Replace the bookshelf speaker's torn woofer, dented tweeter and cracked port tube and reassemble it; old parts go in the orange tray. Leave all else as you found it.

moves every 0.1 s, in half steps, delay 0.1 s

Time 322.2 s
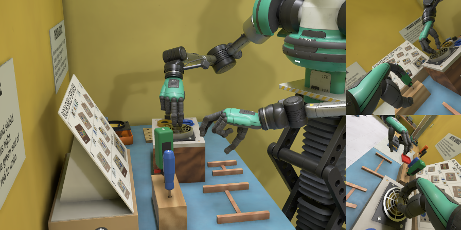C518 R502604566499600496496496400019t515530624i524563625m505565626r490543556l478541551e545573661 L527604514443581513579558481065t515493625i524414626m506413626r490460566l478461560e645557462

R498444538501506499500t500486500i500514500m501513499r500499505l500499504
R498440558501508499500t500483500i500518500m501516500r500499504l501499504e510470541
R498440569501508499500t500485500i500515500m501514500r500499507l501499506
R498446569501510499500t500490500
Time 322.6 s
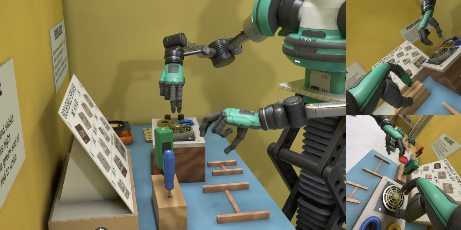C518 R502592577499600497491497400056t515512624i524583625m506583625r490541562l479540556e546566669 L527604514443581513579558481065t515493625i524414626m506413626r490460566l478461560e645557462

R498452564503508497500m500504500r500499504l500499504
R500464551503506497500r500500502l500500502
R500476537503504500500
R500488520
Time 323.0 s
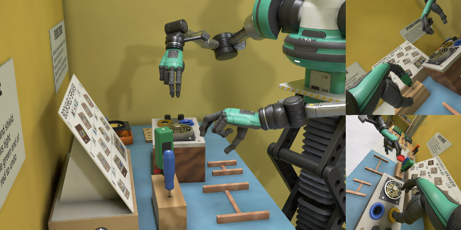C518 R502584587500600498487498401064t515507624i524586625m506586625r490540566l478539559e550562674 L527604514443581513579558481065t515493625i524414626m506413626r490460566l478461560e645557462

R499496507501502499500
hold
hold
hold
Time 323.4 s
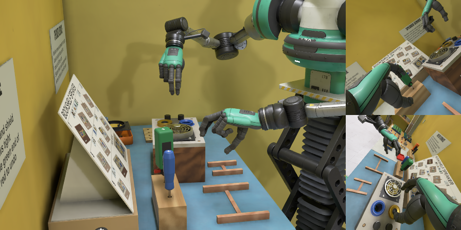C518 R502583588500600499485499401065t515507624i524586625m506587625r490540566l478539560e551562675 L527604514443581513579558481065t515493625i524414626m506413626r490460566l478461560e645557462

hold
hold
hold
hold
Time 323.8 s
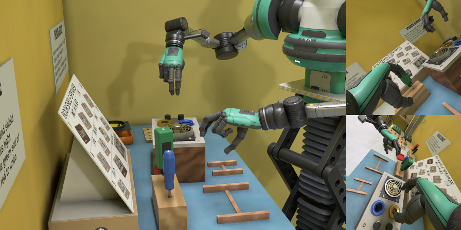C518 R502583588500600499485499401065t515507624i524586625m506587625r490540566l478539560e551562675 L527604514443581513579558481065t515493625i524414626m506413626r490460566l478461560e645557462

hold
hold
hold
hold
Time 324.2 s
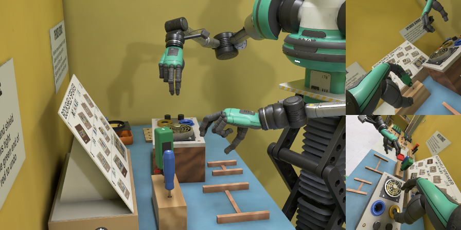C518 R502584588500600499485499401065t515507624i524586625m506587625r490540566l478539560e551562675 L527604514443581513579558481065t515493625i524414626m506413626r490460566l478461560e645557462

done
